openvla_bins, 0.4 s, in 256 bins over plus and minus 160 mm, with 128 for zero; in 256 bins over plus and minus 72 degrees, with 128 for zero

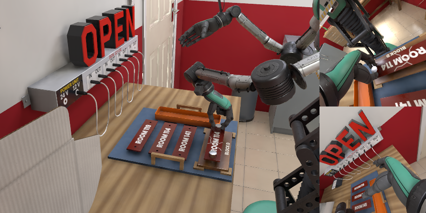R 136 -289 1274, -51 69 -51, -72 -2 69, 96, tips 15 -12 123, 21 106 124, 4 106 125, -13 107 122, -28 104 102. L 221 68 1135, -3 89 45, -99 -9 11, 18, tips 15 -30 124, 24 -63 125, 6 -64 124, -10 -40 63, -21 -39 57. Base. Camera 633, 2 -89 -45

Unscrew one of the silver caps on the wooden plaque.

128 128 128 128 128 128 255 128 128 128 128 128 128 128 128 128 128 128 128 128 128 128 127 128 128 130 72 100 8 128 126 128 128 130 128 128 130 127 128 128 124 128 128 126 128 128 128
